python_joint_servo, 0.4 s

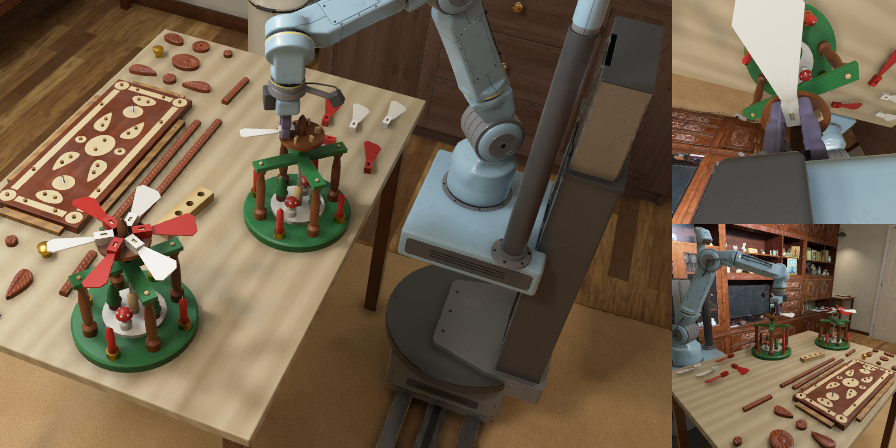R joints -34 21 16 85 -32 88 -5, 410 358 228, 1 0 -100, 50 -86 0, 15. Torso joints 373. Base. Camera -42 1494 1163, 20 -69 -69, -93 -35 8
arm.servo_j([-0.600, 0.366, 0.279, 1.491, -0.558, 1.539, -0.088])
arm.gripper.move(0.015)
torso.move(0.373)
base.move(0.000, 0.000, 0.000)

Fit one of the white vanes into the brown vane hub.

arm.servo_j([-0.600, 0.369, 0.279, 1.487, -0.559, 1.543, -0.090])
arm.gripper.move(0.030)
